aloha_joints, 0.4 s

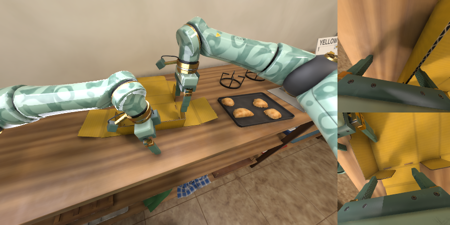R joints 115 28 -84 88 -120 118 -69, 575 -112 88, -3 9 -100, 100 1 -3, 95. L joints 108 24 -89 112 -117 91 152, 472 1 15, 3 -25 -97, 100 2 2, 110. Torso joints 155. Base. Camera 234 -12 368, 70 -11 -70, -15 -99 0
[1.893, 0.413, -1.556, 1.949, -2.047, 1.585, 2.657, 1.00, 2.000, 0.491, -1.466, 1.536, -2.098, 2.057, -1.207, 0.86, 0.155, 0.000, 0.000, 0.000]

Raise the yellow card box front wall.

[1.901, 0.406, -1.548, 1.921, -2.012, 1.605, 2.629, 1.00, 1.989, 0.470, -1.479, 1.477, -2.118, 2.018, -1.231, 0.86, 0.154, 0.000, 0.000, 0.000]
